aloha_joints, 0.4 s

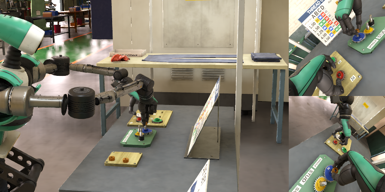R joints 100 9 -82 59 102 -62 -34, 617 99 65, -1 0 -100, 19 98 0, 14, tips 14 31 124, 24 58 126, 6 61 125, -10 42 56, -22 42 51. L joints 104 67 -94 96 89 -48 1, 608 283 35, 0 -1 -100, -88 48 0, 21, tips 17 -22 106, 17 -72 107, 6 -44 74, -10 -40 67, -22 -39 59. Torso joints 143. Camera 497 -1736 619, 6 97 -23, 100 -7 -2
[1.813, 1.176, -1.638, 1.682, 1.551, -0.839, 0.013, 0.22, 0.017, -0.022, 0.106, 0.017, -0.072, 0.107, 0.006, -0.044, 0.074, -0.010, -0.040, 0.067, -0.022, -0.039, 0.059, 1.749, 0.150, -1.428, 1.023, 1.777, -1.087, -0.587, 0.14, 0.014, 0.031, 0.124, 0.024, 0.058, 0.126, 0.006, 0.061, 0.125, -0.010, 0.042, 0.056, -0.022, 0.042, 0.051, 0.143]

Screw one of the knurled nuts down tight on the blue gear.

[1.820, 1.180, -1.635, 1.687, 1.552, -0.845, 0.015, 0.22, 0.017, -0.021, 0.106, 0.016, -0.072, 0.107, 0.006, -0.044, 0.073, -0.010, -0.040, 0.066, -0.021, -0.039, 0.060, 1.761, 0.143, -1.451, 1.002, 1.802, -1.075, -0.604, 0.00, 0.016, 0.048, 0.119, 0.022, 0.049, 0.123, 0.006, 0.053, 0.122, -0.010, 0.042, 0.057, -0.021, 0.041, 0.051, 0.141]
